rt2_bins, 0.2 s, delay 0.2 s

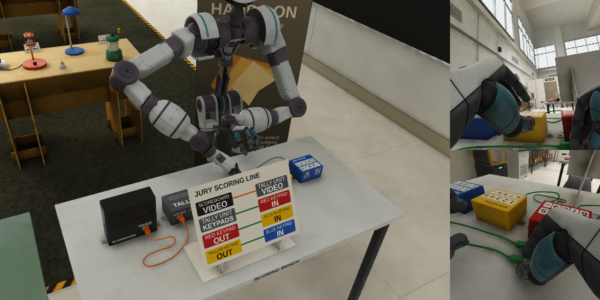R 559 -254 22, -6 49 -87, 98 20 5, 9, tips 21 37 153, 23 78 155, 8 54 93. L 510 -155 109, 88 -21 -43, -48 -36 -80, 30, tips 22 -33 153, 30 -83 155, 6 -84 154. Base. Camera 1856 -1101 1268, -70 42 -58, 48 88 6

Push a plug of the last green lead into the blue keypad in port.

0 127 129 128 128 128 128 255 128 129 129 128 125 128 128 128 128 128 128 128 128 128 128 190 128 128 128 128 128 128 128 128 128 128 128 128
